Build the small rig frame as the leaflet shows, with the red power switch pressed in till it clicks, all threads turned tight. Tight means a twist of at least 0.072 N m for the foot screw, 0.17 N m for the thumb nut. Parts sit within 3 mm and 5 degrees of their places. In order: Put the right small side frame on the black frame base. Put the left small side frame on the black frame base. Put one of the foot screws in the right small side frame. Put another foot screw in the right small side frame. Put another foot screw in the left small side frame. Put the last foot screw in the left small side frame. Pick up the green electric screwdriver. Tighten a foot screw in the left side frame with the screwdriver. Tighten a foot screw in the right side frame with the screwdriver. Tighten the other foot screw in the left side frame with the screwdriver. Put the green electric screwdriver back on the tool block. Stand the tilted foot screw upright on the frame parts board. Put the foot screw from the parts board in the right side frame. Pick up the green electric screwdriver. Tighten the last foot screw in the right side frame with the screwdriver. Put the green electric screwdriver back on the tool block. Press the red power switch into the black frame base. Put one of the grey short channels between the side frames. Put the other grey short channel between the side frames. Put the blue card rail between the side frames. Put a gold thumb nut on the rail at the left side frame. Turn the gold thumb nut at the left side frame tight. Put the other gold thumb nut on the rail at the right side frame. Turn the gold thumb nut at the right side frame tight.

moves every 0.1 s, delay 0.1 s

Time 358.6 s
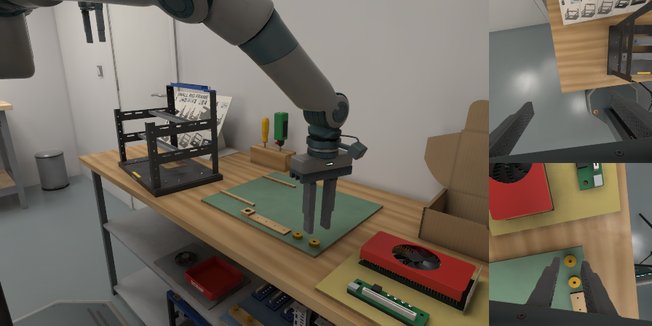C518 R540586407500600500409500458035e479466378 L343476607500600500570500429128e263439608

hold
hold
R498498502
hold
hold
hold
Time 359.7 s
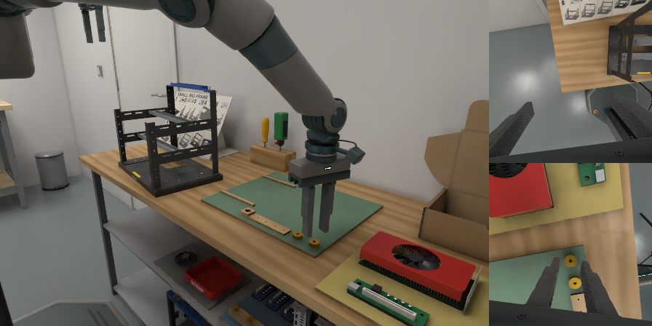C518 R540591408500600500409500458035e480469381 L343476607500600500570500429128e263439608

R499520500
hold
hold
R499500500
hold
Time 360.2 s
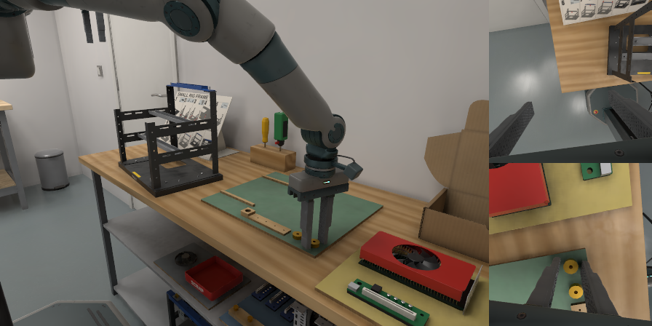C518 R540597408500600500409500458035e481472383 L343476607500600500570500429128e263439608

hold
R499499500500500500464
hold
hold
hold
hold
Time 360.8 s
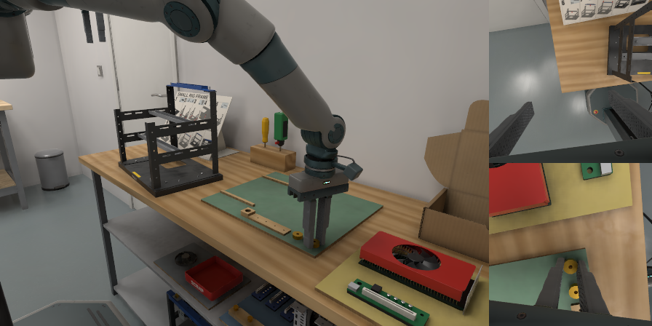C518 R540597408500600500409500458022e481473384 L343476607500600500570500429128e263439608

hold
hold
hold
R498498499
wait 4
R499489500
R498478501
R490466510500497500500
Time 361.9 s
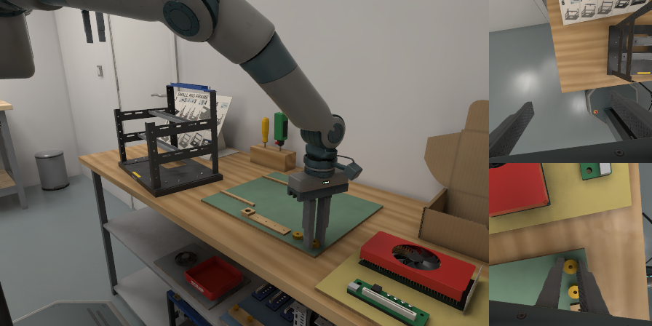C518 R540596408500600500409500458022e481471382 L343476607500600500570500429128e263439608

R479460521500492500500
R467458533500486500500
R460459541500481500500
R456460545500477500500
R454461548500475501500
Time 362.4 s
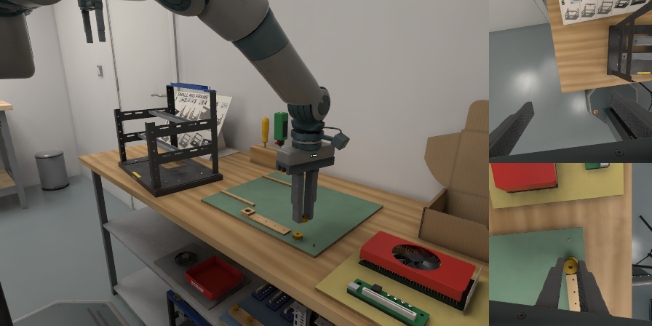C518 R530581418501600500417501445022e477462373 L343476607500600500570500429128e263439608

R454461548500474501500
R453461548500474501500
R454461548500474501500
R453461548500474501500
R453461549500474501500
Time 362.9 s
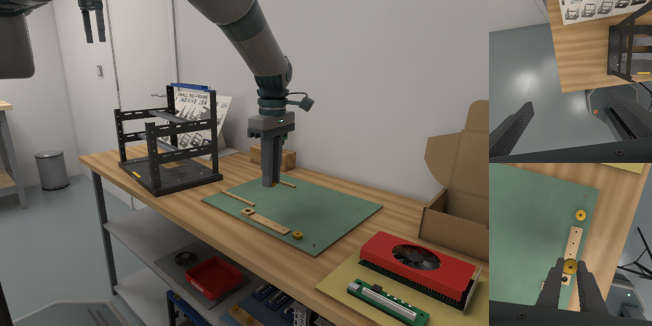C518 R515568435500600500438500422022e476458371 L343476607500600500570500429128e263439608

R453462548500475500500
R453462548500475500500e512489522
R453462548500475500500e512487526
R454462548500474501500e514485531
R454462548500474501500e515484535
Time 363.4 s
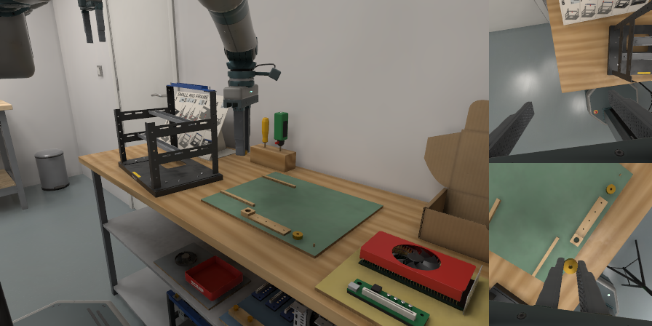C518 R495552456501600500471500404022e480454379 L343476607500600500570500429128e263439608

R454462548500474501500
R454462548500474501500
R455463550500474500500
R455465551500475500500
R457466554500475500500e513480561
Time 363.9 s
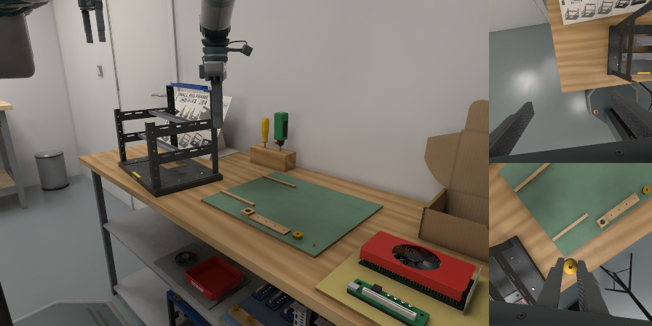C518 R479539473500600500502500400022e485449391 L343476607500600500570500429128e263438608

R458468556500475501500e510478566
R461470558500474501500e506477572
R463472560500474501500
R465473562500474500500
R466475563500474500500
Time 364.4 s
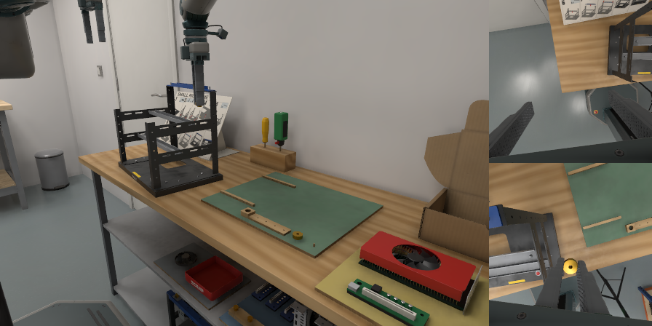C518 R463526498500600499539500408022e489439422 L343477608500600500570500429128e263439608

R468477565501475500500e492486573
R469479566501475500500e488487573
R469479566501475500500e484488572
R470480566501474500500e481492570
R470479566501474500500e477493569
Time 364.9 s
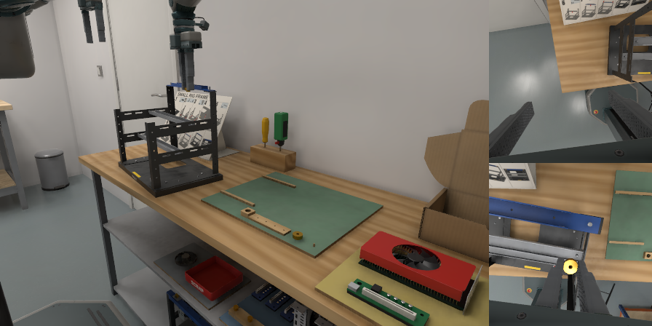C518 R452518521500600499566499425022e486434445 L342476608500600500570500429128e263438608

R471479566501474500500e474494567
R470479566501475500500e471495565
R471480566501475500500e467496565
R470480566501475500500
R471480566501474500500
